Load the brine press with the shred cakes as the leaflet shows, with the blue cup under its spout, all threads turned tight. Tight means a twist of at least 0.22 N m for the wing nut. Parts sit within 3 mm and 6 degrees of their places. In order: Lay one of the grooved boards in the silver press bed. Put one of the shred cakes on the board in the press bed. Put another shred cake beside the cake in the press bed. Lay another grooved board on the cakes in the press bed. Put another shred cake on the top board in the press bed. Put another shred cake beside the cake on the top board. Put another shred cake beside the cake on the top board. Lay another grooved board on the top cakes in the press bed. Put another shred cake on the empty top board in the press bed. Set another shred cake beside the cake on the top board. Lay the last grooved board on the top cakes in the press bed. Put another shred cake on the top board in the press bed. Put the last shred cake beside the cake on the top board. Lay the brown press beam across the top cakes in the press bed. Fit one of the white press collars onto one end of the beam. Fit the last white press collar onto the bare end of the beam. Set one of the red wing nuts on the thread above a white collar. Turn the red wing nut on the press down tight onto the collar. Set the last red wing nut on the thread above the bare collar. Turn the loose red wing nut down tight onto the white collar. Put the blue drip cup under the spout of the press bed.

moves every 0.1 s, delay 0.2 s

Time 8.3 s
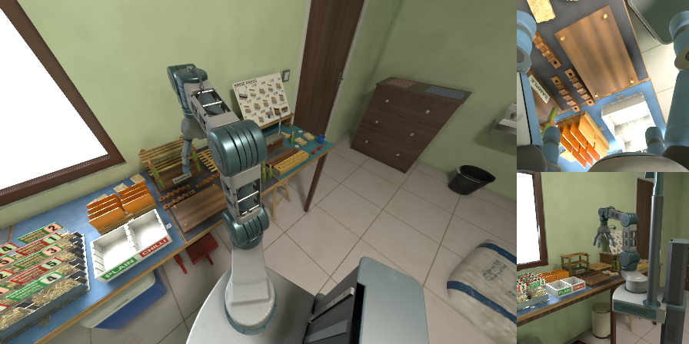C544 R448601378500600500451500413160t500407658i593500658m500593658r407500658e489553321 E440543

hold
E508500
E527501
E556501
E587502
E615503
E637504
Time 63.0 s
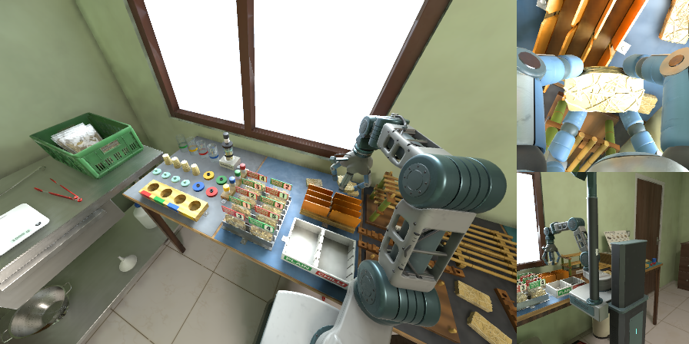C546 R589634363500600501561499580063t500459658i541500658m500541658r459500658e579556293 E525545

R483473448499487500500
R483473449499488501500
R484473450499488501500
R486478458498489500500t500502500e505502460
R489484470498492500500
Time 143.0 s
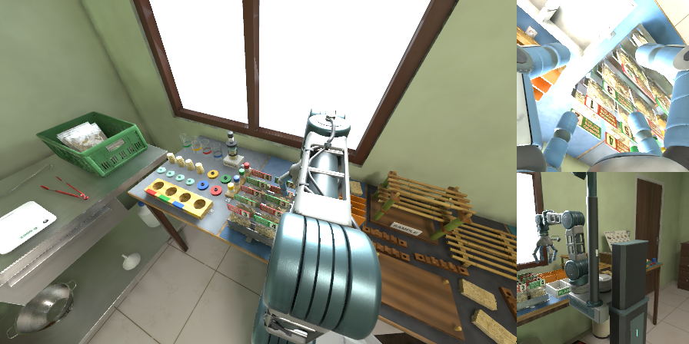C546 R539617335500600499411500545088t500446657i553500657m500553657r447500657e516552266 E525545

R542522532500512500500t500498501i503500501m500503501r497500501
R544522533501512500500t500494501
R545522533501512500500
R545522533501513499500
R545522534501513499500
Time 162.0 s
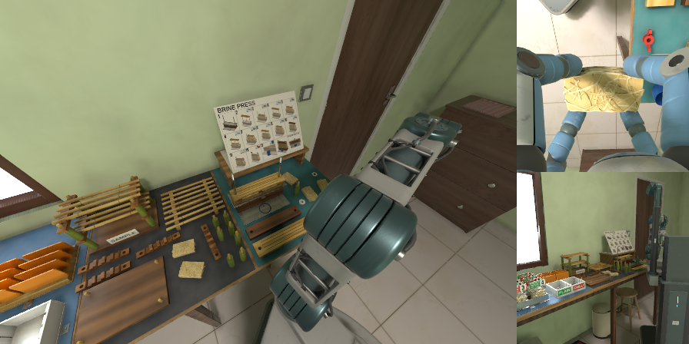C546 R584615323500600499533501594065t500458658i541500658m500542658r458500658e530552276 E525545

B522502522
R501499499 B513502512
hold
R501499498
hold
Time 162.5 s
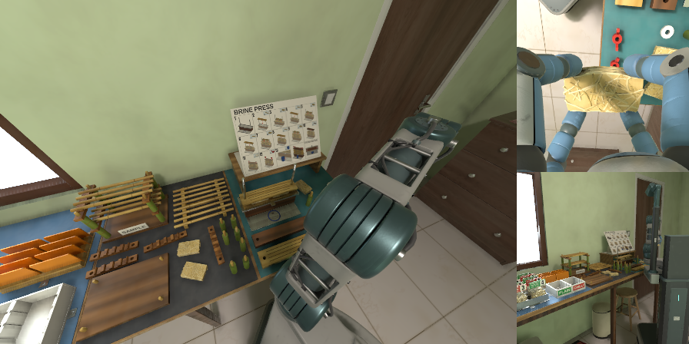C546 R584615323500600499533501594065t500458658i541500658m500542658r458500658e530552276 E525545

hold
hold
hold
hold
hold
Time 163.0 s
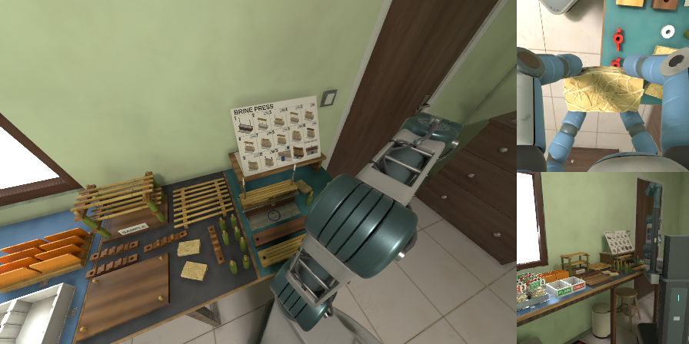C546 R585615323500600499533501594065t500458658i541500658m500542658r458500658e530552277 E525545

hold
hold
B500500500
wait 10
R495499505500494500500
R488498512500487500500
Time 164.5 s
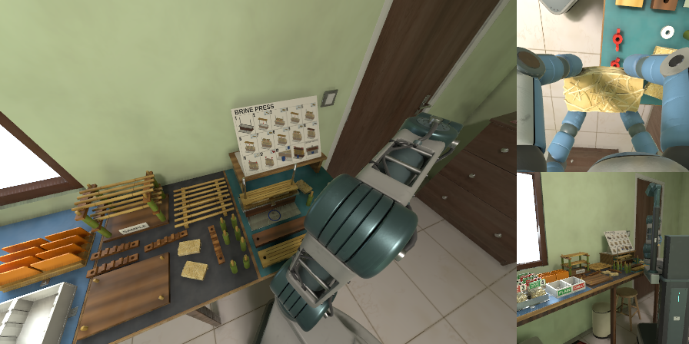C546 R584615323500600499533501595065t500458658i541500658m500542658r458500658e530552277 E525545

R480497520500478500500
R475496525500470500500
R471495529500466501500
R470494530500465501500
R470494530500465500500
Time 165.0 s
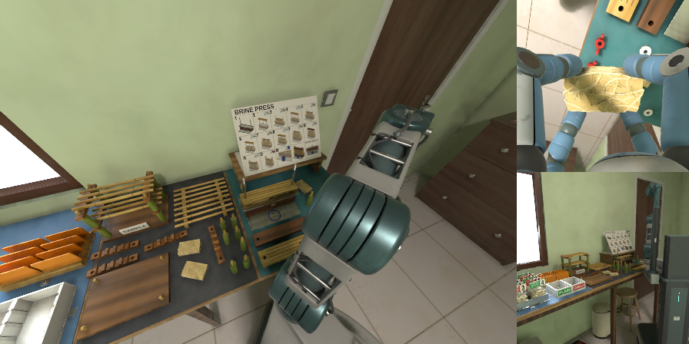C546 R572613336500600499484501599065t500458658i541500658m500542658r458500658e529552278 E525545

R470495530501465500500
R469495531501464500500e497505516
R470495530500464500500e496509520
R471495529500466500500e497508519
R474496527500469500500e498506518
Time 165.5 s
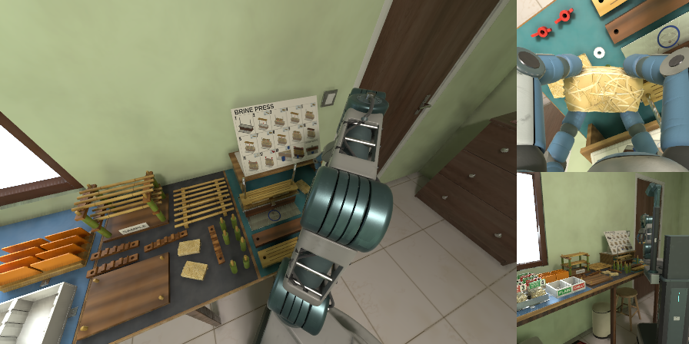C546 R557610351500600499430501572065t500458658i541500658m500542658r458500658e529555286 E525545

R480498521501477500500e497504514
R486499513501485501500
R493499505501492501500
R499499502
hold
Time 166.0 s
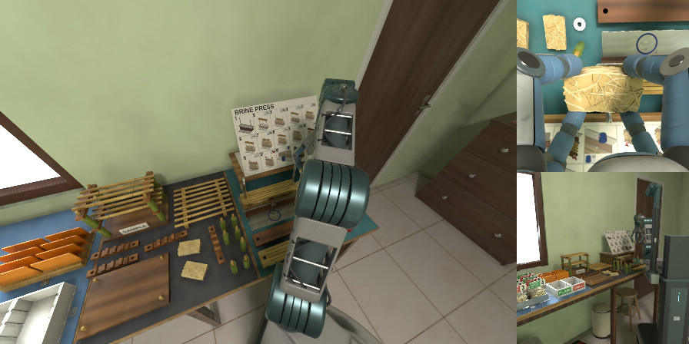C546 R547609360500600499409500540065t500458658i541500658m500542658r458500658e527557292 E525545

hold
hold
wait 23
R498499501500507500500
R496499502499515500500
R494499504499524499500
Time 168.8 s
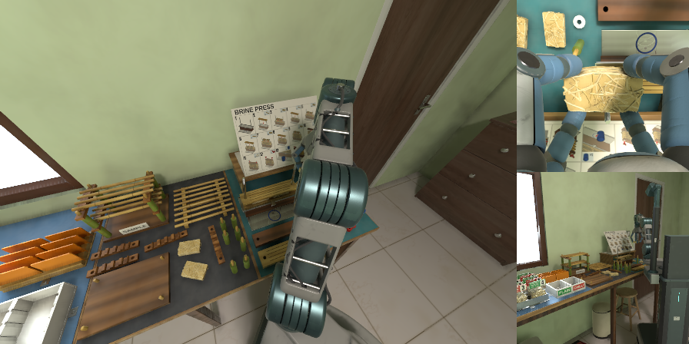C546 R547609360499600500409500542065t500458658i541500658m500542658r458500658e527557293 E525545

R492498505500531499500
R491497505500535500500
R489498505500537500500
R490498506500538500500
R491498506500538500500e495506506
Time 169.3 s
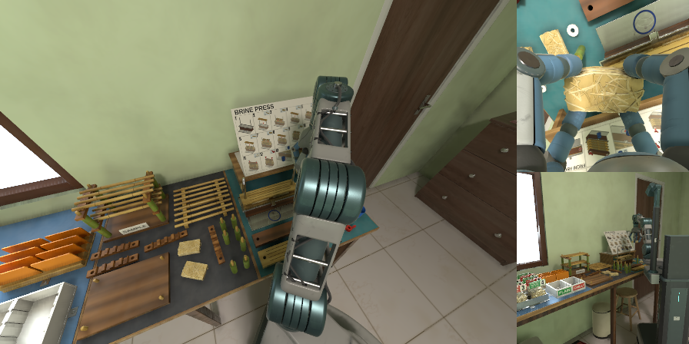C546 R542608363500600499448501585065t500458658i541500658m500542658r458500658e527558295 E525545

R490498506500537500500e495506507
R489498506500537500500e496505506
R490497506500537500500e497504505
R491497506500537500500e497504506
R491498506500537500500e497504506
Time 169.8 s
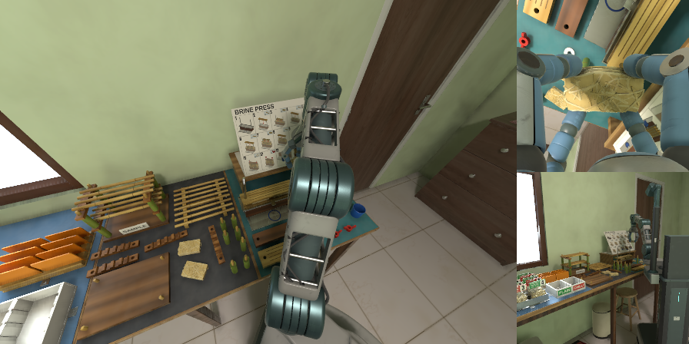C546 R537607366500600499508501600065t500458658i541500658m500542658r458500658e525560298 E525545

R490498506500538500500e497504506
R490498506500538499500e497504506
R490498506500537499500e497504507
R490498506500537500500e497504507
R490497506501537500500e496505507
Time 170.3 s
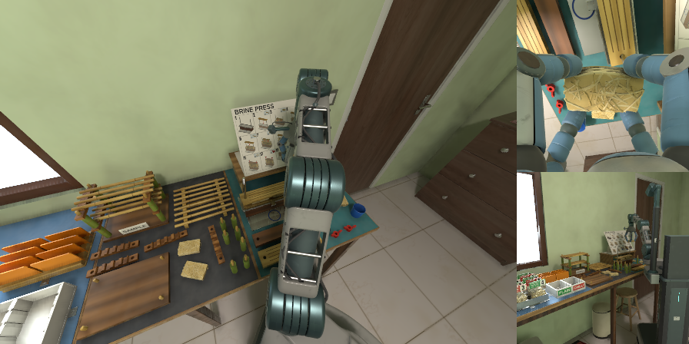C546 R532606369500600499571501571065t500458658i541500658m500542658r458500658e523563302 E525545

R491498506500538500500
R490498506500538500500
R490500506500537500500
R491504505500536500500
R492515504500531500500r503500500
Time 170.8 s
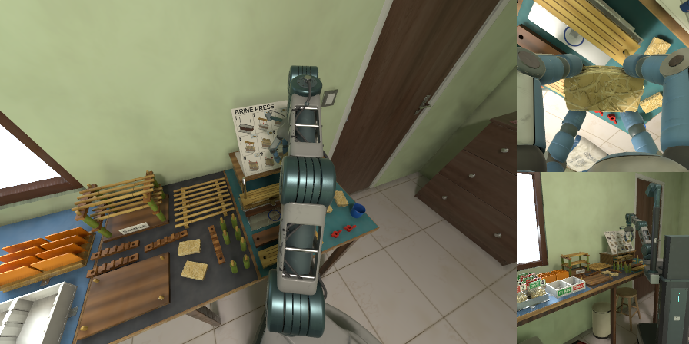C546 R526605373500600499600500502065t500458658i541500658m500542658r459500658e521565306 E525545

R493528504500524500500
R495542502501515500500
R498552501501508500500e495499490
R500555499e501497493
R501553499e500501497
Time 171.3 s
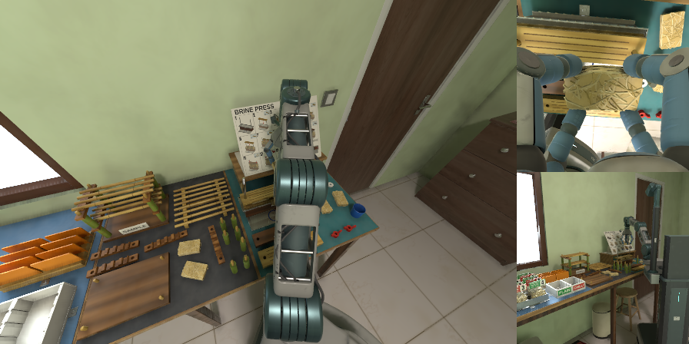C546 R523620374500600499593500464065t500458658i541500658m500542658r458500658e518566304 E525545

R500540499e498504500
R499526499e498504501
R501512500e500500500
hold
hold
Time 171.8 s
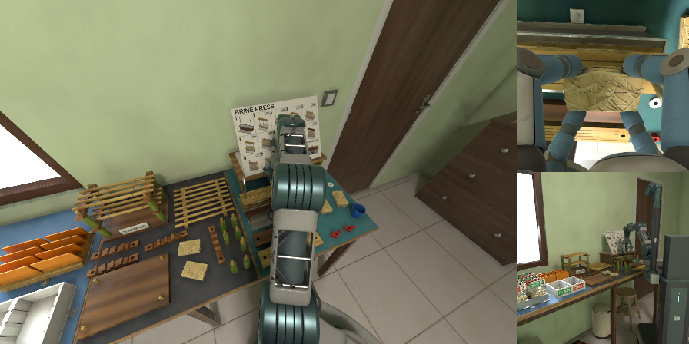C546 R523641374499600499593500463065t500458658i541500658m500542658r458500658e518568303 E525545

hold
R500500500500501500500
hold
R500503500
R501508500
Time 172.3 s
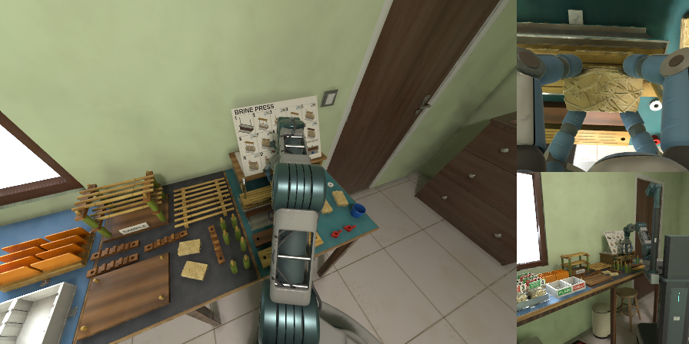C546 R523642374499600499593500463065t500458658i541500658m500542658r458500658e518567303 E525545

R502512500
R501512500
R500509500
hold
hold
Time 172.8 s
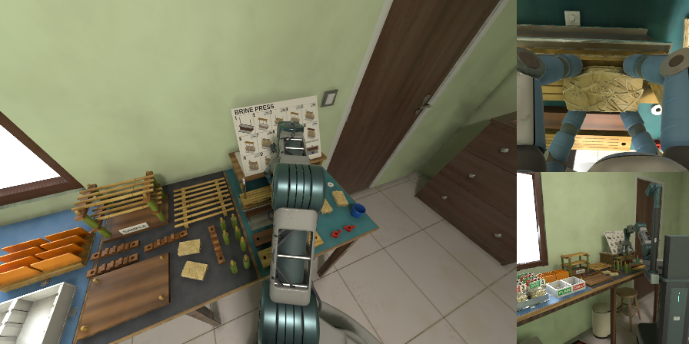C546 R523647374499600499593500462065t500458658i541500658m500542658r458500658e518568304 E525545

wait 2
Rt500501499i498500499m500497499r502500499
Rt500497500i503500500m500502500r497500500
Rt500492500i509500500m500508500r492500500
Rt500491500i510500500m500509500r491500500
Rt500492499i509500499m500508499r491500499
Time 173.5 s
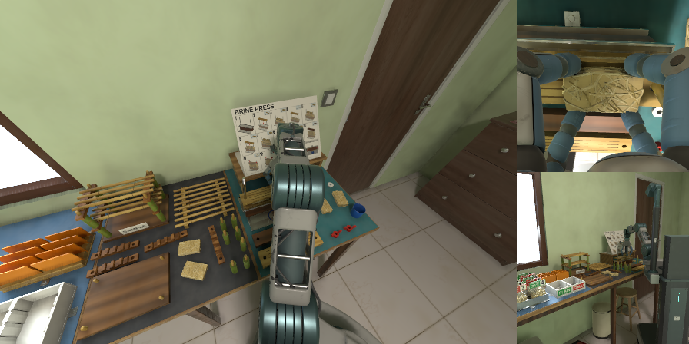C546 R523647374499600499593500463072t500454658i545500658m500546658r455500658e518568304 E525545

Ri505500499r495500499
Rt500499500i501500500m500501500
hold
Ri499500500
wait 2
R500489500r501500500
R500476500
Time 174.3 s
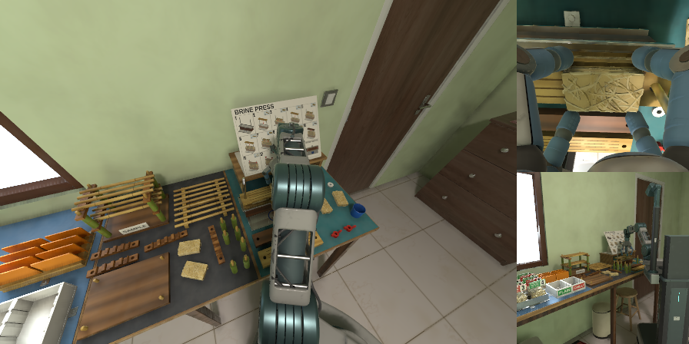C546 R523647374499600499593500462085t500448658i552500658m500552658r447500657e518568304 E525545

R501460500
R501453500
R501468500
R501488500
hold
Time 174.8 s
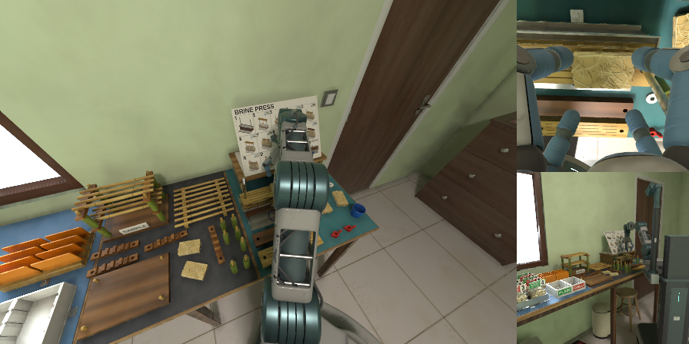C546 R523630374500600500593500463085t500448658i552500658m500552658r448500657e519565303 E525545

hold
R501478501500497500500t500506500i494500500m500494500r506500500
R502457502500494500500t500512500i488500500m500488500r512500500e503498506
R507456503500486500500t500512500i488500500m500488500r512500500e507496509
R509468505499477500500t500513500i487500500m500487500r512500500e513497512
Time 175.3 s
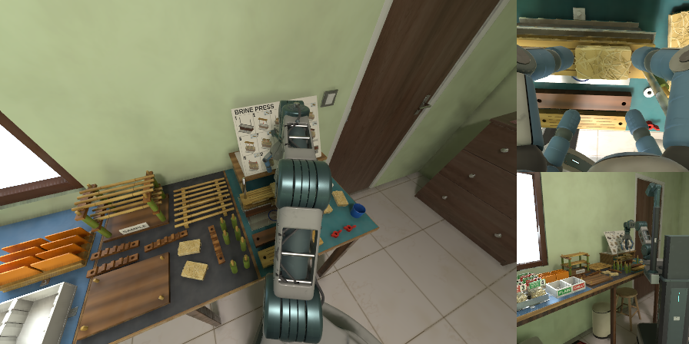C546 R524623375500600500594500465080t500450658i550500658m500550658r450500657e520564304 E525545

R514481507499470500500t500513500i487500500m500487500r512500500e514500513
R515492508500465501500t500513500i487500500m500487500r512500500
R514498508500462501500t500513500i487500500m500487500r512500500
R515499508500461500500t500506500i488500500m500488500r512500500
R517500508500462500500t500506500i494500500m500494500r505500500
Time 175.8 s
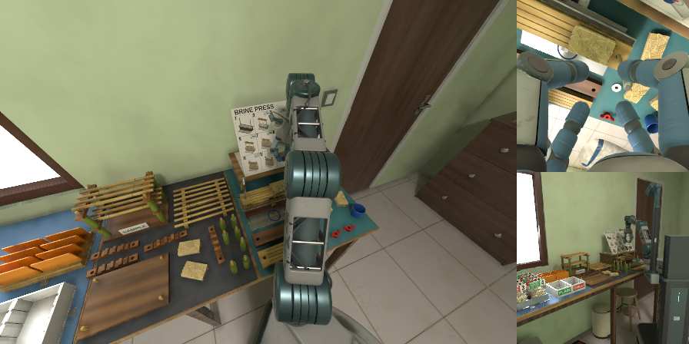C546 R530610378500600499599500515040t500471658i530500658m500530658r469500657e526564309 E525545

R516501508500462500500t500504500i495500500m500495500r505500500
R515501508500462501500t500503499i496500498m500496498r503500499
R515500508500462501500t500507497i489500495m500489495r510500496
R515499508500462500500t500501500i499500500m500499500r502500500
R515500508500461500500i502500501m500502501
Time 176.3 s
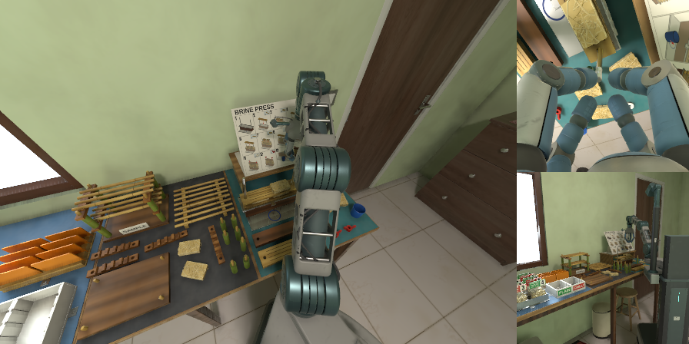C546 R538611382499600499565501576021t500480657i520500657m500520657r478500657e533565314 E525545

R515501508500461500500
R516500508500462501500
R516500508500462501500
R516500508500462500500
R515500508500462500500
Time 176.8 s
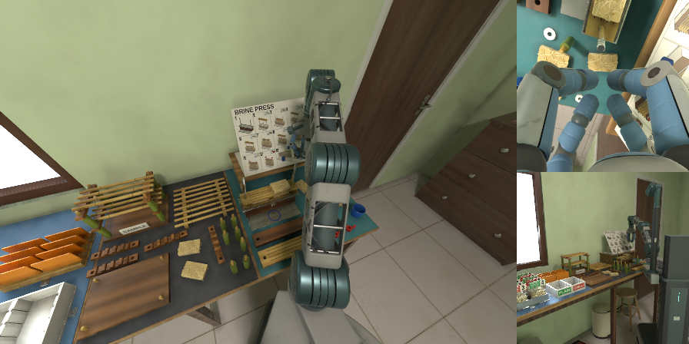C546 R547610387500600499491501600020t500480658i520500657m500520657r480500657e540567319 E525545

R515500508501462501500e511508510
R515501508501461501500e511508510
R515502508500462500500e513507510
R514511507500465500500e511503505
R513522506500470500500e506499499
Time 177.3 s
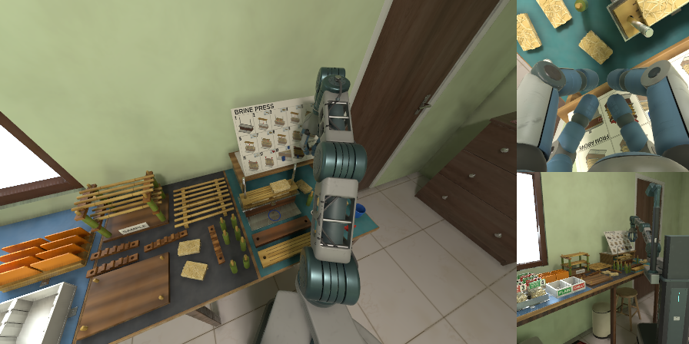C546 R554611391499600499433500574020t500480658i520500657m500520657r480500657e548570325 E525545

R508537504500478500500
R504550503500487500500
R502557501501494500500e500495493
R501559500e501497496
R500558499
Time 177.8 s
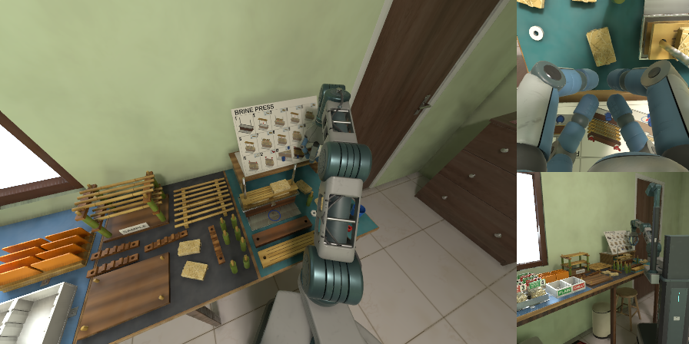C546 R559629394500600498409500541020t500480658i520500657m500520657r480500657e549569324 E525545

R499556499
R499545499
R500530499
R500515499
hold
